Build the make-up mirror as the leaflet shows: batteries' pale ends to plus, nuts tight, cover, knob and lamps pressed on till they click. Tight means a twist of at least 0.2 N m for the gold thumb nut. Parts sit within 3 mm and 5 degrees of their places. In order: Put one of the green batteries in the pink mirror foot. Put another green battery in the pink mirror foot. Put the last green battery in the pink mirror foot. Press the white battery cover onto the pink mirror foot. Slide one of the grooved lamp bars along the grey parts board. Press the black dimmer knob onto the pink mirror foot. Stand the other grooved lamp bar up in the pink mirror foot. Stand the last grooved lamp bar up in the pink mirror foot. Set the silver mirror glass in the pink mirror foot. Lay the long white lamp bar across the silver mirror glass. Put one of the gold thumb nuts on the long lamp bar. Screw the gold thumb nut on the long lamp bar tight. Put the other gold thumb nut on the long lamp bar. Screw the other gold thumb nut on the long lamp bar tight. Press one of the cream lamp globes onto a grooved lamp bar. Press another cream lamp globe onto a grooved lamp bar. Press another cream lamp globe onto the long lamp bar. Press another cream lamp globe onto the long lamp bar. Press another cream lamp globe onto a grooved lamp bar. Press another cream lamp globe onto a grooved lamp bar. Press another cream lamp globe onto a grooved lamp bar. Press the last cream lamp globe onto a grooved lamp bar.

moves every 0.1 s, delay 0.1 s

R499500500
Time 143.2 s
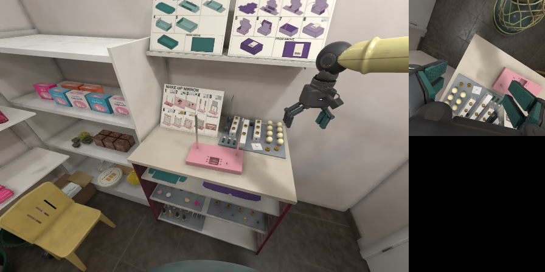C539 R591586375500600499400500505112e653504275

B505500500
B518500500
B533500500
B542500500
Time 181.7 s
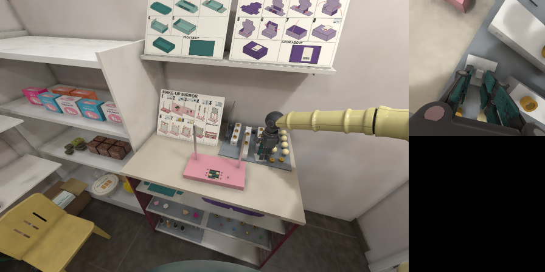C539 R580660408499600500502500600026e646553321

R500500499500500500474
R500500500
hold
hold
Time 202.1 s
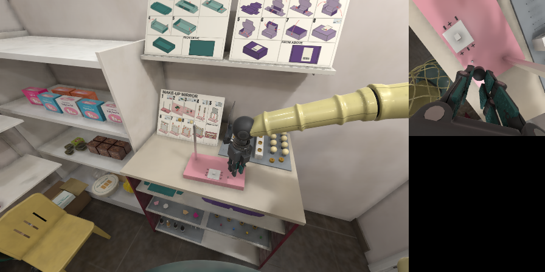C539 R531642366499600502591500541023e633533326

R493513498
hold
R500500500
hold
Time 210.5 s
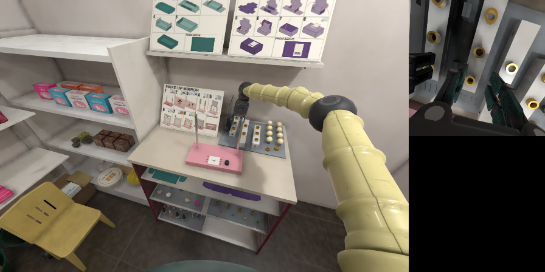C539 R550647468489599502595511471046e594563355

hold
hold
hold
hold
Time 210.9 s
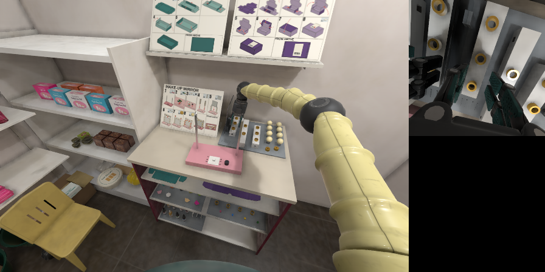C539 R549648472490599503595510470046e588566358

hold
R499499499
hold
R499500499
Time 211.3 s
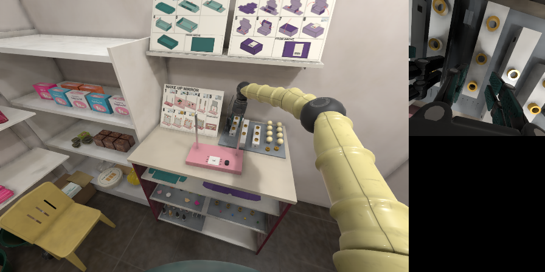C539 R549648471490599503595510470046e589565357

hold
hold
hold
R501504506500500500503
R502510513
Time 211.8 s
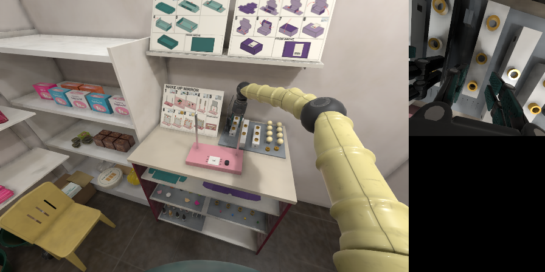C539 R549648471490600503595510470046e589565357

R501517515
R501519513
R500519507
R499516502
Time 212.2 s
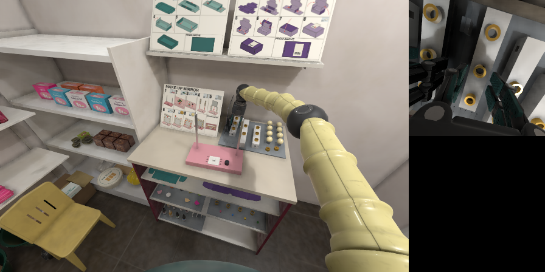C539 R550654477490599502595510470049e580574360

R499509500
R499503500
hold
R500500500500500499460
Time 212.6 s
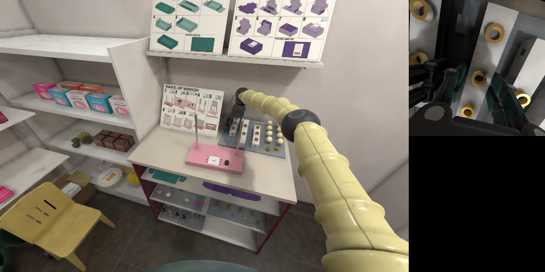C539 R549659478490599503595510470049e578578360

R500500500500500499460
R500500499500500500460
R499499499500500500460
hold
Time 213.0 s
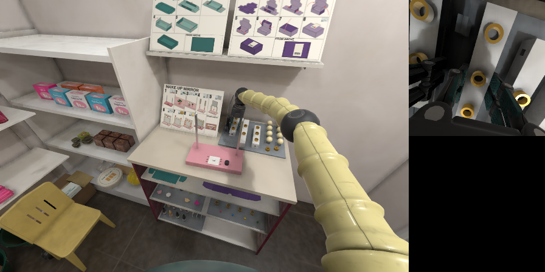C539 R550659478491600503595509470041e578578360

hold
R500499500
hold
hold
hold
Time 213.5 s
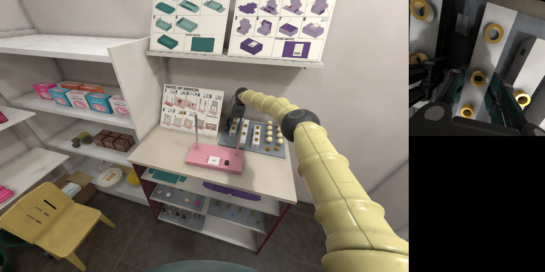C539 R549659478491600503595509470041e578578360

hold
hold
hold
R500499500
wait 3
R500487499
R501475499501500500500
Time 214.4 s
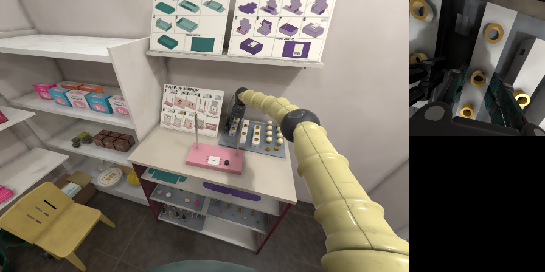C539 R550658478491600502595509470041e578578360

R503463496504500499500
R504460490507500497500
R505460486511500495500
R505464482514500494500
